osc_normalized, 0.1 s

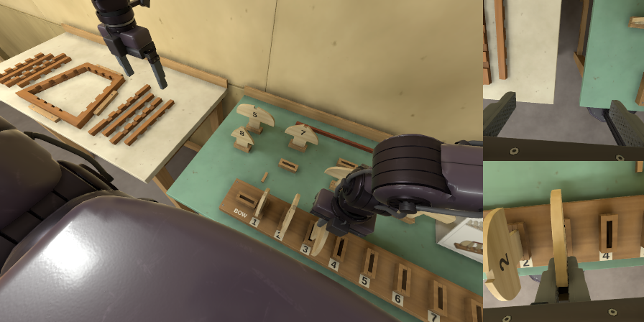R 324 -91 155, 0 -1 -100, -1 -100 1, 9. L 406 486 330, 0 0 -100, 0 -100 0, 110. Base. Head 28 57. Camera 116 36 646, 47 25 -84, 47 -88 0

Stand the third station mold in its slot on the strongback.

[-0.001, 0.000, -0.004, 0.000, 0.000, 0.000, 1.00, 0.001, -0.004, 0.001, 0.000, 0.000, 0.000, -1.00, 0.000, 0.000, 0.000, 0.000, 0.000]
